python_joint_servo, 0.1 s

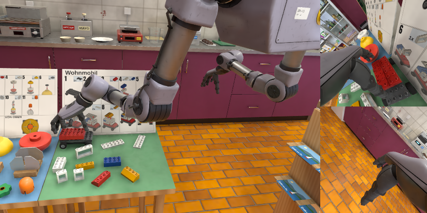R joints 1 9 101 8 -65 2, 491 -317 148, 0 0 -100, 100 0 0, 96, tips 15 -12 123, 26 105 124, 5 106 125, -16 106 122, -40 102 103. L joints 9 9 72 -27 -69 76, 475 441 77, 0 0 -100, -35 -94 0, 96, tips 15 12 123, 26 -106 124, 5 -106 125, -11 -40 65, -27 -38 58. Torso joints 563. Base. Camera -393 584 597, 76 -49 -43, -52 -85 7
right.servo_j([0.018, 0.149, 1.769, 0.133, -1.139, 0.032])
right.gripper.move(0.096)
right.move_thumb(0.015, -0.012, 0.123)
right.move_index(0.026, 0.105, 0.124)
right.move_middle(0.005, 0.106, 0.125)
right.move_ring(-0.016, 0.106, 0.122)
right.move_little(-0.040, 0.102, 0.103)
left.servo_j([0.150, 0.159, 1.257, -0.478, -1.196, 1.335])
left.gripper.move(0.096)
left.move_thumb(0.015, 0.012, 0.123)
left.move_index(0.026, -0.106, 0.124)
left.move_middle(0.005, -0.106, 0.125)
left.move_ring(-0.011, -0.040, 0.065)
left.move_little(-0.027, -0.038, 0.058)
torso.move(0.563)
base.move(0.000, 0.000, 0.000)

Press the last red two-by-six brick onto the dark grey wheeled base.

left.servo_j([0.151, 0.159, 1.256, -0.478, -1.196, 1.335])
left.gripper.move(0.095)
left.move_ring(-0.011, -0.040, 0.066)
left.move_little(-0.027, -0.037, 0.060)
